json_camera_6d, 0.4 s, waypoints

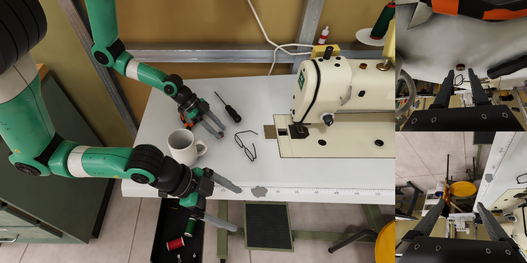R 86 182 542, 78 49 40, 22 -80 56, 80. L 84 0 845, 70 66 28, 46 -71 53, 34. Base. Camera 675, -12 -64 -76
{"right": {"position": [0.086, 0.182, 0.542], "rotation": [-0.591, 0.345, 0.729, 0.221, -0.800, 0.557], "gripper": 0.080}, "left": {"position": [0.084, 0.000, 0.845], "rotation": [-0.545, 0.247, 0.801, 0.458, -0.713, 0.531], "gripper": 0.034}, "base": [0.000, 0.000, 0.000]}

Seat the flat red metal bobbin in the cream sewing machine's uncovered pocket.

{"right": {"position": [0.086, 0.182, 0.542], "rotation": [-0.591, 0.344, 0.729, 0.220, -0.801, 0.557], "gripper": 0.080}, "left": {"position": [0.084, 0.000, 0.845], "rotation": [-0.546, 0.246, 0.801, 0.458, -0.713, 0.532], "gripper": 0.000}, "base": [0.000, 0.000, 0.000]}
